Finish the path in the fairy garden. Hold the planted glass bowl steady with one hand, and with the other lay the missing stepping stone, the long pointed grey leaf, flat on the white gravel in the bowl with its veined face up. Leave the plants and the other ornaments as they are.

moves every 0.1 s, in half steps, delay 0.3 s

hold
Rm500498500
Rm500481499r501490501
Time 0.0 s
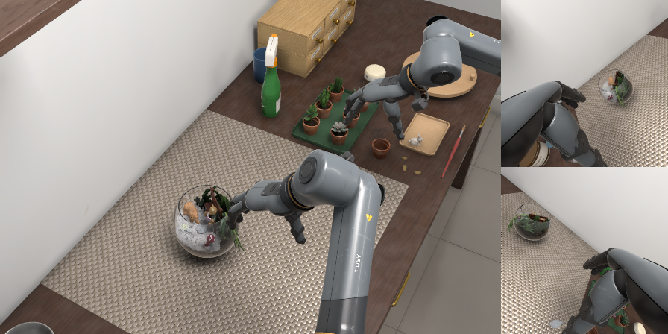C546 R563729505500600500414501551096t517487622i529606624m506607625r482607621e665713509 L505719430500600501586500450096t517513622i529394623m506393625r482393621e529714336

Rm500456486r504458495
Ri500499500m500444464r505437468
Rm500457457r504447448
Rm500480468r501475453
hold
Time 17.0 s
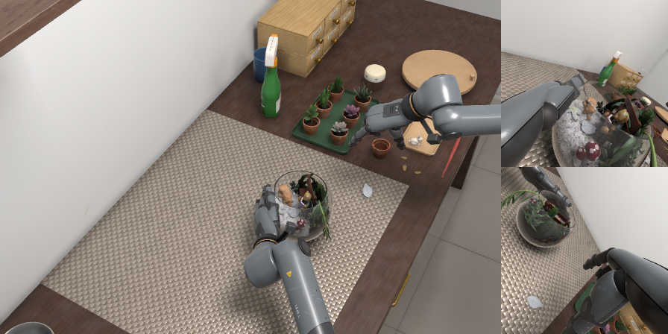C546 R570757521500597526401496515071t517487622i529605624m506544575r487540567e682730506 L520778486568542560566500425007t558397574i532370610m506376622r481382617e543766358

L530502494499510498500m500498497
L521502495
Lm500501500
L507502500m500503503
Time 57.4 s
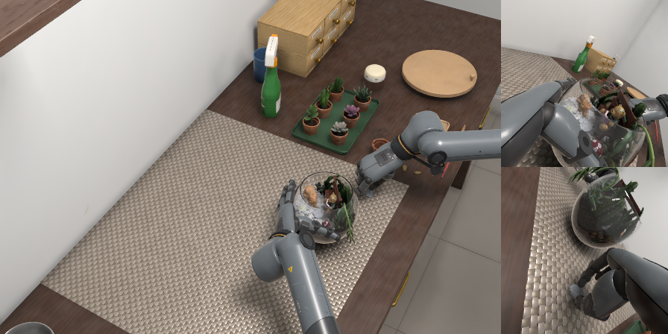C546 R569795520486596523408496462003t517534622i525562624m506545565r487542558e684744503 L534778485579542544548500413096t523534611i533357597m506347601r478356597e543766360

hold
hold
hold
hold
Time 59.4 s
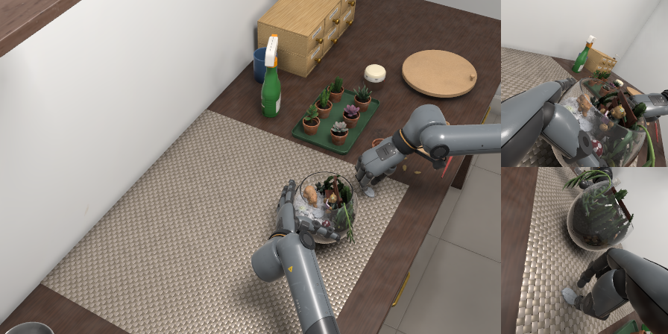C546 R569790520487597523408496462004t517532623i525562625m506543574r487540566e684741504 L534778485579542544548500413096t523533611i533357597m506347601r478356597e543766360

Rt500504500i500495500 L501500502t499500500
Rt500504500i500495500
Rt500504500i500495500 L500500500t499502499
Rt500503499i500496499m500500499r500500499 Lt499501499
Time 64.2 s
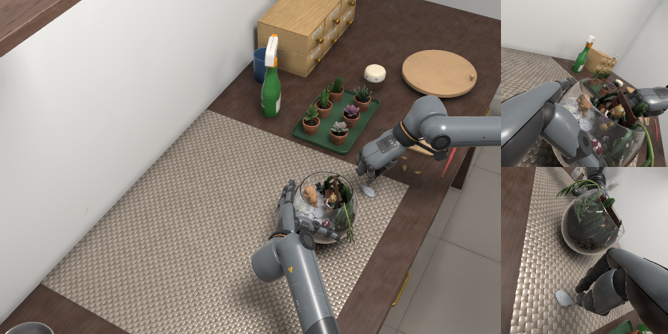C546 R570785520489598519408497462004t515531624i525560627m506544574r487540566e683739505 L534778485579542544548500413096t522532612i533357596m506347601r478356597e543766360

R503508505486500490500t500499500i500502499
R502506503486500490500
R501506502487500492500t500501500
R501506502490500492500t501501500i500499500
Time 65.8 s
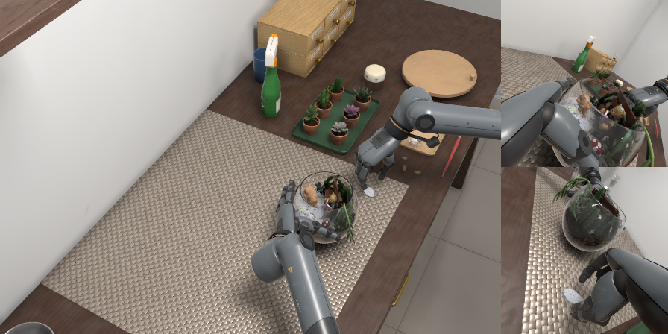C546 R571788520501600502408502462022t517520624i526573625m506544575r487540566e676743506 L534778485579542544548500413096t522532612i533357596m506347601r478356597e543766360

R500522500
R500522500
R500520500
R500520500
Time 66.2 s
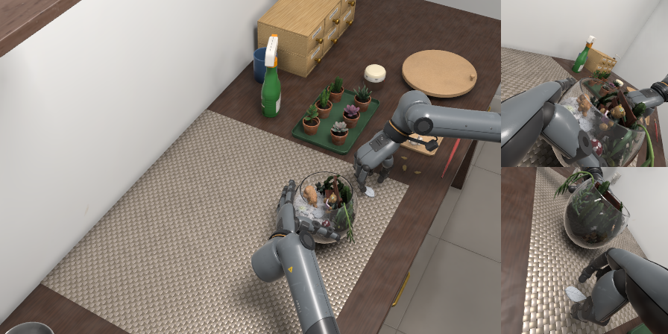C546 R571792521501600501408502462022t517520624i526573625m506544575r487540566e676744506 L534778485579542544548500413096t522532612i533357596m506347601r478356597e543766360

R500518500
R500512500
R501512502499500498500
Ri500501500 L499502503t500502499
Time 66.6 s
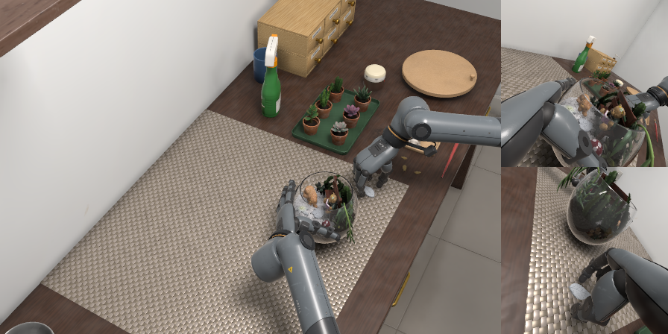C546 R570796521501600502408501462022t517520624i526572625m506544575r487540566e676746505 L534778485579542544548500413096t522532612i533357596m506347601r478356597e543766360

hold
hold
Rt500501500i500500501 Lt500501499
Rt500505500i500496500 Lt500501500
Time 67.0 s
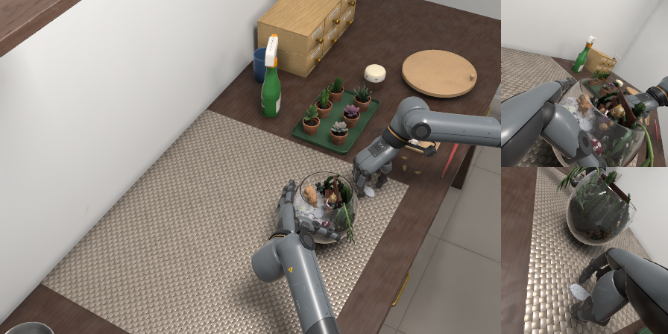C546 R570796521500600501408501462021t517520624i526571625m506544575r487540566e676746505 L534778485579542544548501413096t522531613i533357596m506347601r478356597e543766360

hold
Rt500505500i500495500 Lt500501499
Rt500504500i500495500 Lt500501499
Rt500504500
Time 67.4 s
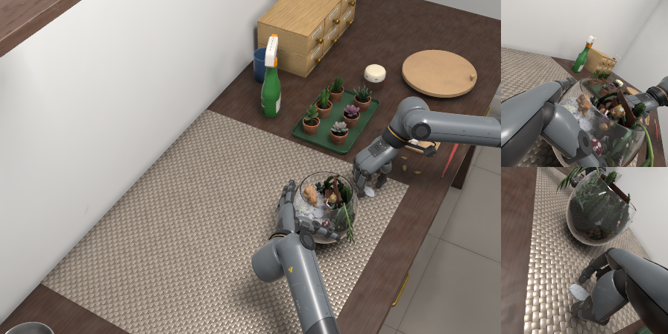C546 R570796520500600501408501462019t517522624i526571625m506544575r487540566e676746505 L534778485579542544548501413096t522530614i533357596m506347601r478356597e543766360

Rt500504500i500493500 Lt500501499
Rt499504500
Rt499504500i499492499
Rt500504500i499491499 Lt500501499
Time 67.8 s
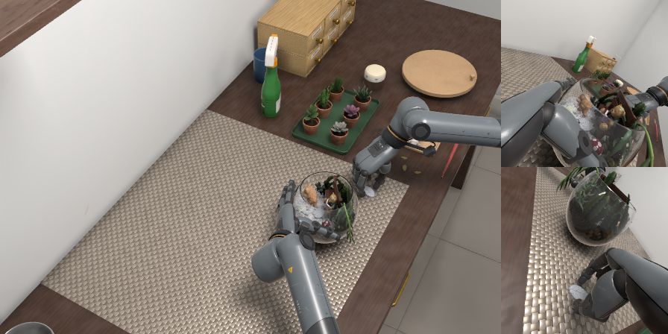C546 R570796520500600501408500462012t517528624i525569626m506544575r487540566e675746505 L534778485579542544548501413096t522531613i533357596m506347601r478356597e543766360

Rt500504500i499491499
Rt501501500i500497499
Rt501504499i500494498m500500499r500500499 Lt500501499
Rt501506498i499492497m500500497r500500497
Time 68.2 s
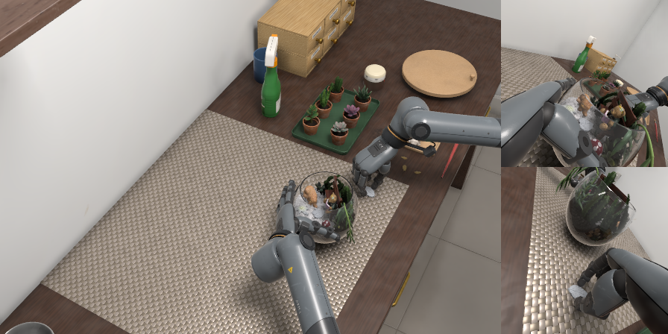C546 R570795520500600501408500462006t516532624i525564626m506544575r487540566e675746505 L534778485579542544548501413096t522533611i533357596m506347601r478356597e543766360

Rt501507498
Rm500500497r500500497
Rm500500497r500500497
Rt501504499m500500497r500500497
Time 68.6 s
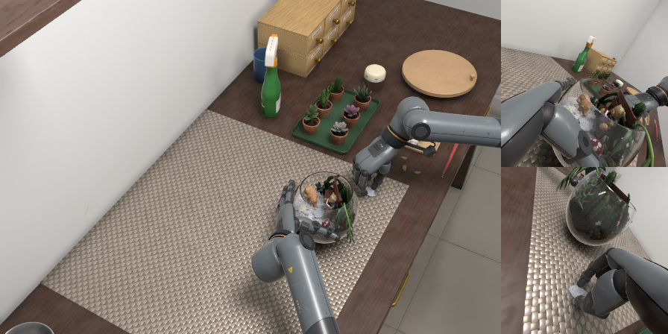C546 R570796520500600501408501462003t517533623i525563625m506544573r487540565e676746505 L534778485579542544548501413096t522534610i533357596m506347601r478356597e543766360

hold
Ri499492498m500500497r500501497
hold
hold
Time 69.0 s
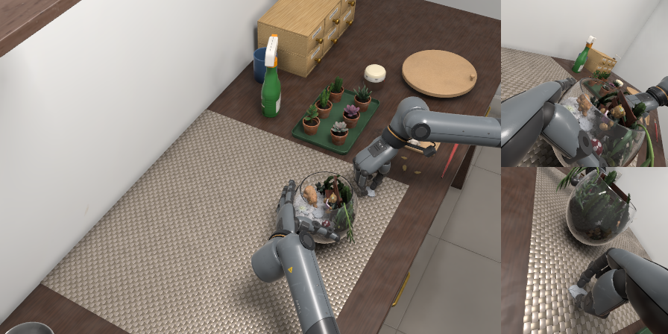C546 R570796520501600501408501462000t517536622i525562625m506544569r487540561e676746505 L534778485579542544548501413096t522534610i533357596m506347601r478356597e543766360

Rm500501498r500501499
hold
hold
hold
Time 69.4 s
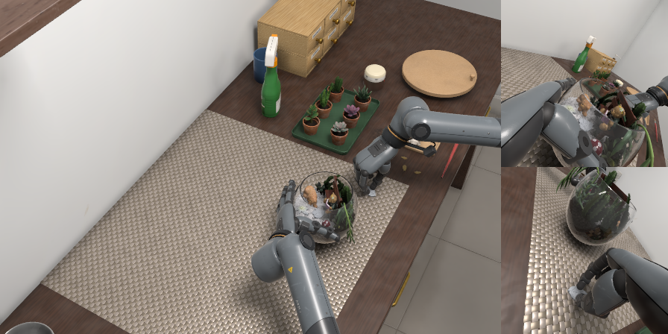C546 R570796521501600501408501462000t517536622i524558624m506544567r487541559e676746505 L534778485579542544548501413096t522534610i533357596m506347601r478356597e543766360

hold
hold
hold
hold
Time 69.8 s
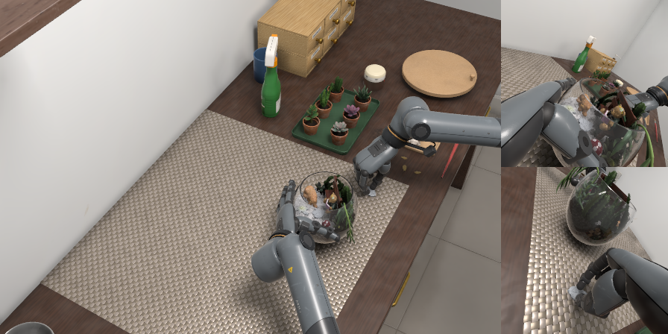C546 R570796521501600501408501462000t517536622i524558624m506545565r487542558e676746505 L534778485579542544548501413096t522534610i533357596m506347601r478356597e543766360

hold
hold
hold
hold
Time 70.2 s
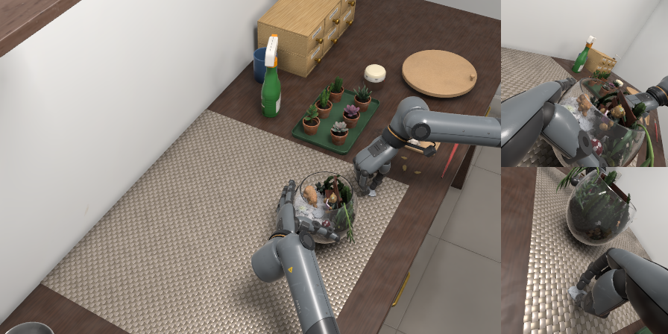C546 R570796521501600501408501462000t517536622i524558624m506545565r487542558e676746505 L534778485579542544548501413096t522534610i533357596m506347601r478356597e543766360

R504506502
R504502502
R503496501
R502490499
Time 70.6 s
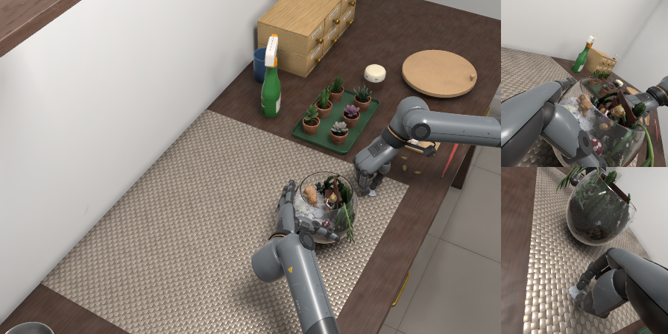C546 R570796521501600501408501462000t517536622i524558624m506545565r487542558e676746505 L534778485579542544548501413096t522534610i533357596m506347601r478356597e543766360

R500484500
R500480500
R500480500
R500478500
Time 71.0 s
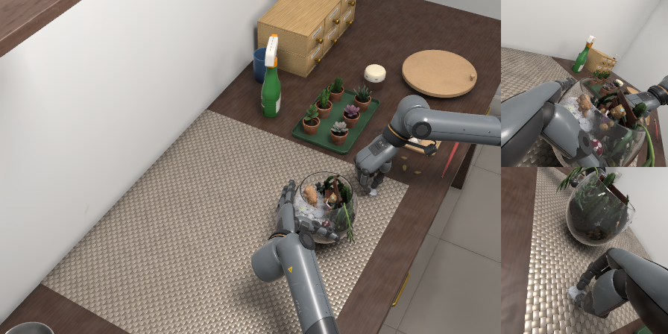C546 R571794521501600501408502462000t517536622i524557624m506545565r487542558e676746506 L534778485579542544548500412096t522534610i533357596m506347601r478356597e543766360

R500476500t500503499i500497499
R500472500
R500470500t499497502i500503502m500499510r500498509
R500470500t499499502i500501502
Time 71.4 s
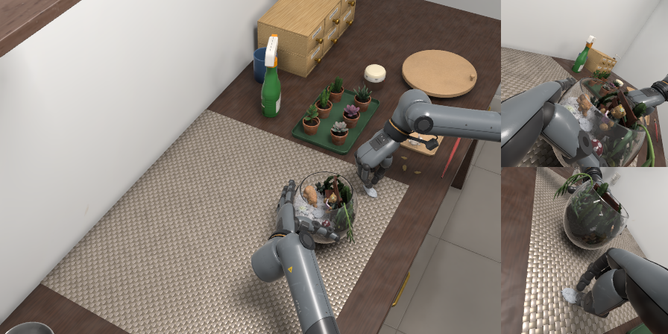C546 R571789521501600501408502462000t518538622i524555623m506545565r487542558e676743506 L534778485579542544548500412096t522534610i533357596m506347601r478356597e543766360

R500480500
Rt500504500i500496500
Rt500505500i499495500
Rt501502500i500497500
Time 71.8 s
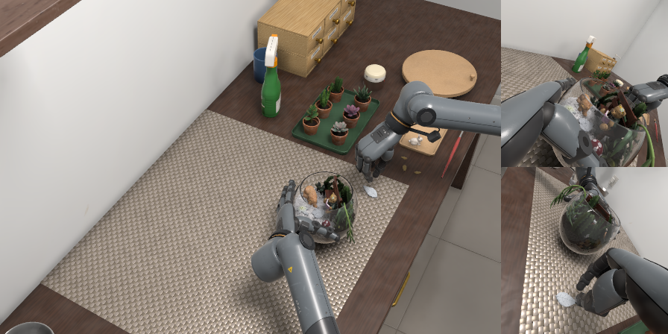C546 R571783521501600501408502462000t517537624i524556625m506544575r487540567e676741507 L534778485579542544548500412096t522534610i533357596m506347601r478356597e543766360

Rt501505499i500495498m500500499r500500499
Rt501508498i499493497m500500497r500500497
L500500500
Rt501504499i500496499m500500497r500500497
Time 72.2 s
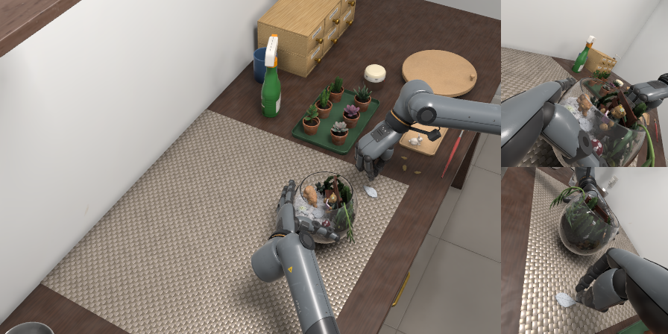C546 R571783521501600501408502462000t517540624i524553625m506544575r487540567e676741507 L534778485579542544548500412096t522534610i533357596m506347601r478356597e543766360

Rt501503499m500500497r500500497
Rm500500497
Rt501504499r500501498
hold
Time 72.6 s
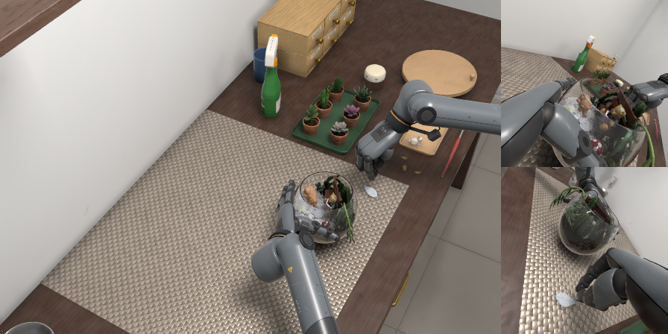C546 R571783521501600501408502462000t516542624i524552625m506544571r487540563e676741507 L534778485579542544548500412096t522534610i533357596m506347601r478356597e543766360

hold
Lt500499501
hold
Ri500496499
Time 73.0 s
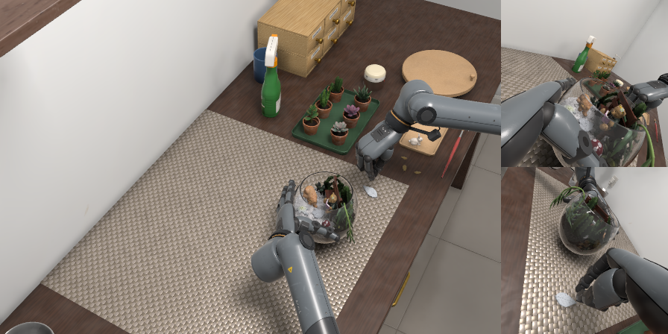C546 R571783521501600501408502462000t516541624i524552625m506544569r487541561e676741507 L534778485579542544548500412096t522534610i533357596m506347601r478356597e543766360

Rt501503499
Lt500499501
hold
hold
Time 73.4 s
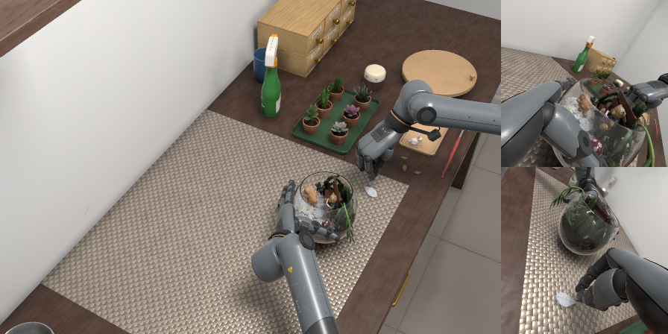C546 R571783521501600501408502462000t516541624i524552625m506544569r487541561e676741507 L534778485579542544548500413096t522534611i533357596m506347601r478356597e543766360

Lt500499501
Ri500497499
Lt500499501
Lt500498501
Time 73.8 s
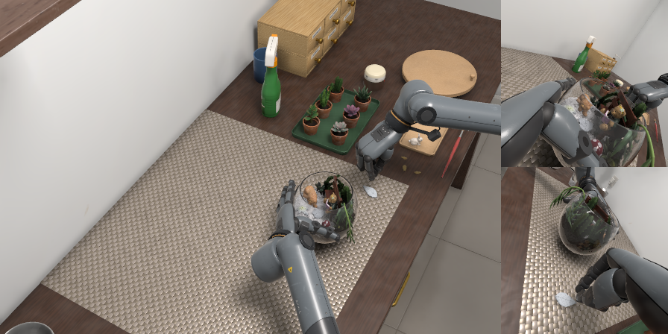C546 R571783521501600501408502462000t516541624i524552625m506544569r487541561e676741507 L534778485579542544548500413096t522533612i533357596m506347601r478356597e543766360

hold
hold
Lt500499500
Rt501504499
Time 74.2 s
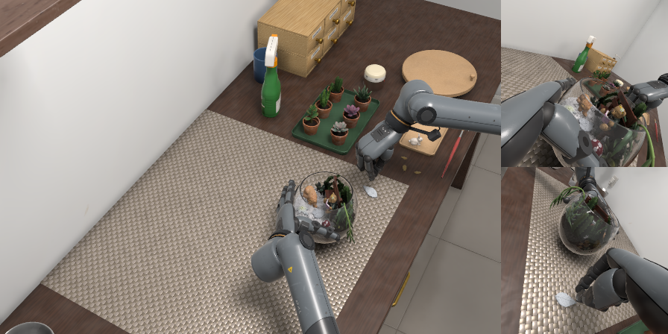C546 R571783521501600501408502462000t516541624i524552625m506544569r487541561e676741507 L534778485579542544548500413096t523532612i533357596m506347601r478356597e543766360

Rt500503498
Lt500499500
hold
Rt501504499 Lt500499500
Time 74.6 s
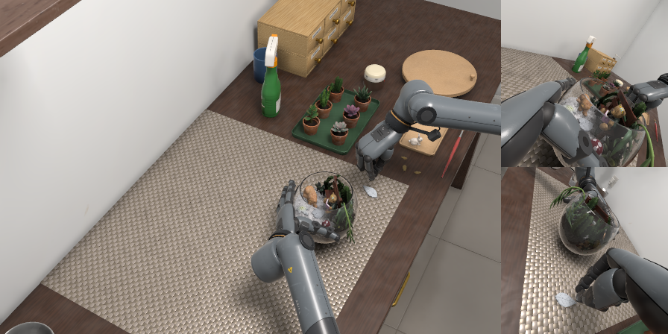C546 R571783521501600501408502462000t516541624i524552625m506544569r487541561e676741507 L534778485579542544548500412096t522533611i533357596m506347601r478356597e543766360

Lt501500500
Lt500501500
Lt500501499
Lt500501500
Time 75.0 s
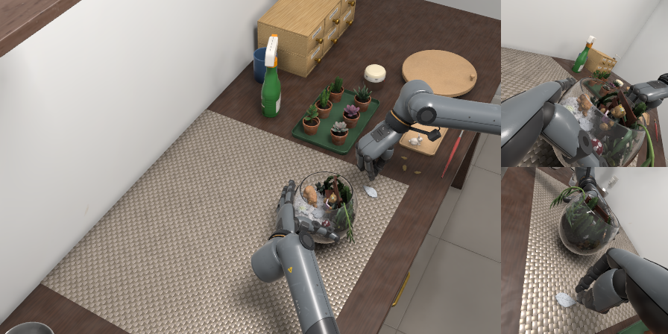C546 R571783521501600501408502462000t516541623i524551625m506544569r487541561e676741507 L533778485579542544548500413096t522534609i533357596m506347601r478356597e543766360

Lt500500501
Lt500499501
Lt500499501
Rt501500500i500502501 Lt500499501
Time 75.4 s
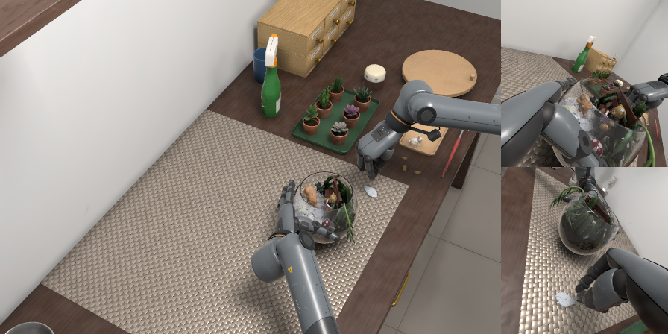C546 R571783521501600501408502462000t516541623i524551625m506544569r487541561e676741507 L534778485579542544548500413096t523535610i533357596m506347601r478356597e543766360

Rt500486503i502519504m500500501r500500501
Rt498472503i503535503m500500503r500500502 Lt500498502
Rt501459501i505546498m500500505r500499504
Rt501463498m500500505r500499505 Lt500499501
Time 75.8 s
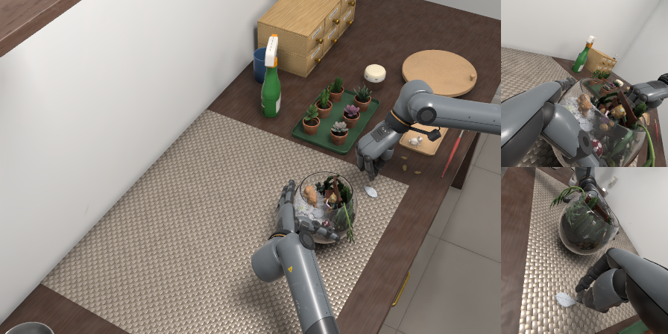C546 R571783521501600501408502462000t516540623i524553626m506544569r487541561e676741507 L534778485579542544548500413096t523534611i533357596m506347601r478356597e543766360

Rt502471496 Lt500499501
Rt500483496i501512497
Lt500501499
Rt500497499 Lt500503498
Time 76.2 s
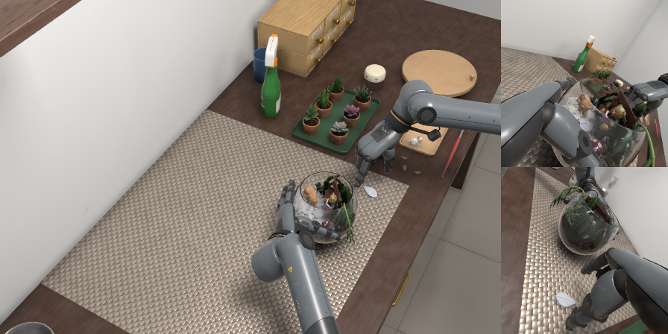C546 R571783521501600501408502462054t517499625i528596626m506544574r487540566e676741507 L534778485579542544548500413096t523531613i533357596m506347601r478356597e543766360

hold
hold
Rt501503501i500497501
R502502499t500508502i499491501
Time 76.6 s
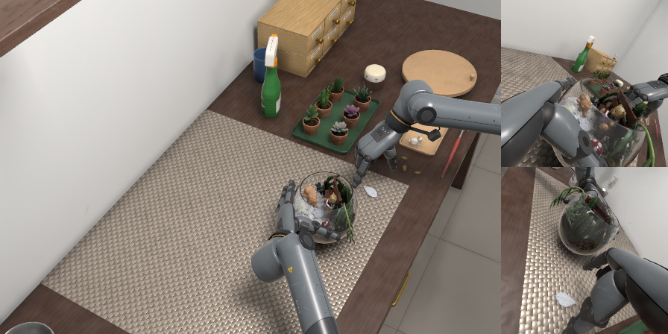C546 R571783521501600501408502462070t516487622i529604624m506544575r487540567e676741507 L534778485579542544548500413096t523531613i533357596m506347601r478356597e543766360

R502504499t500511502i499489501
R502506499t500513501i499490500
R500506500t500512495
R501506502t500510492i500495493
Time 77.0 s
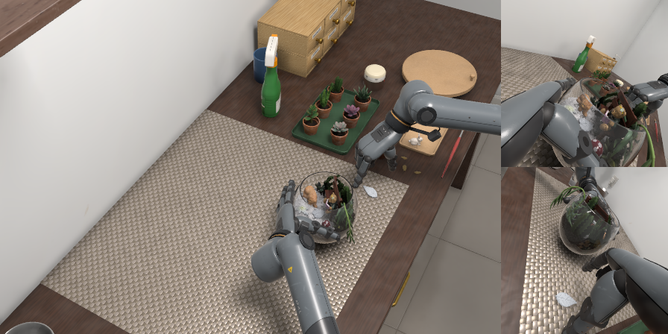C546 R571784521501600501408502462062t517492623i528597626m506544575r487540567e676741506 L533778485579542544548500413096t523531613i533357596m506347601r478356597e543766360

R503506501500498500500t500510486i499492488
R502506499t500511487i499489484
R502506499t500511491i499490489
R502506499t500501500i500499500
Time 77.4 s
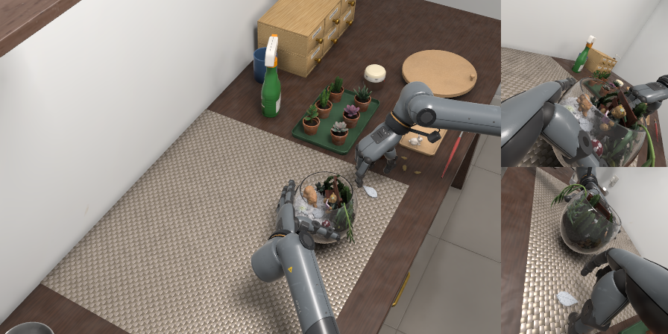C546 R571785521501600501408502461041t517508618i527586623m506544575r487540567e676742506 L534778485579542544548500413096t523531613i533357596m506347601r478356597e543766360

R502506499t501507498i500494497m500500498r500500498
R502506499t500503499i500498498m500500499r500501500 Lt500499500
R501506502t500501498i500498497m500500501r500500501 Lt500499500
R501506502t500499500i500499500m500500501r500500501 Lt500499500
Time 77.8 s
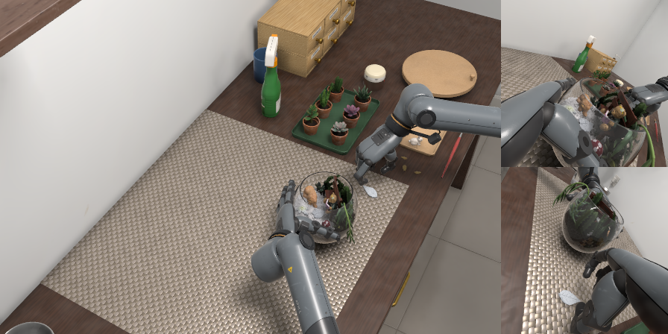C546 R571786520502600501408502461027t517517609i527577612m506544575r487540567e676742506 L534778485579542544548500413096t523531613i533357596m506347601r478356597e543766360

R502506499t500504499i499493498m500500499r500500499 Lt500499501
R502506499500498500500t500501500i500498500m500500499r500500499 Lt500501499
Rt500504499i500497499 Lt500502499
R500504500t500498500i500503501m500500501r500500501 Lt500501499
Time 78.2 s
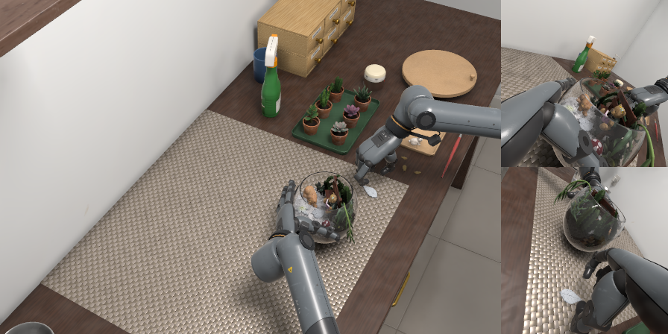C546 R572788521501600501408502461023t517519608i526574609m506544575r487540567e677743506 L534778485579542544548500413096t523532612i533357596m506347601r478356597e543766360

hold
hold
Lt500501500
hold
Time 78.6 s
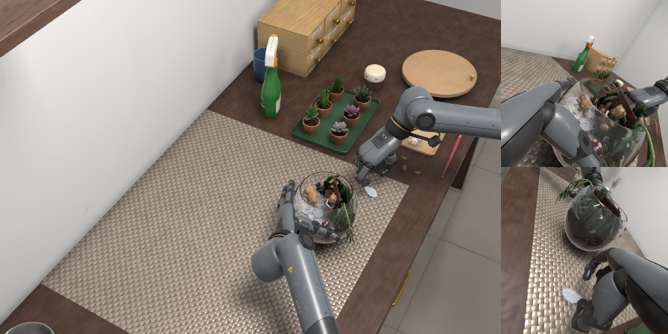C546 R572789520502600501408502460020t517521607i526572608m506544575r487540567e677743506 L534778485579542544548500413096t523533611i533357596m506347601r478356597e543766360

hold
Lt500501499
Lt500501499
hold
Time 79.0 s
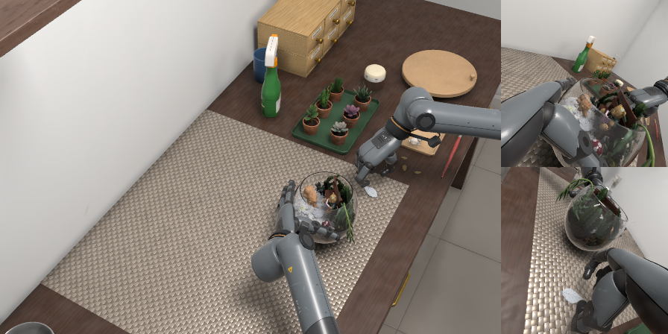C546 R572789520501600501408502460022t517520607i526572609m506544575r487540567e677743506 L534778485579542544548500412096t523532613i533357596m506347601r478356597e543766360

Lt500501499
hold
hold
Lt500501499
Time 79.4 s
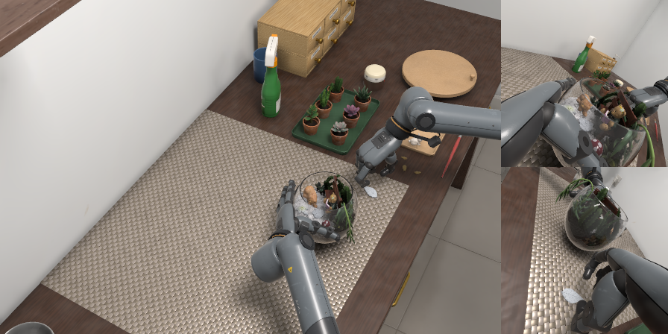C546 R572789520501600501408502460022t517520607i526572609m506544575r487540567e677743506 L534778485579542544548500412096t523533611i533357596m506347601r478356597e543766360

hold
hold
hold
hold
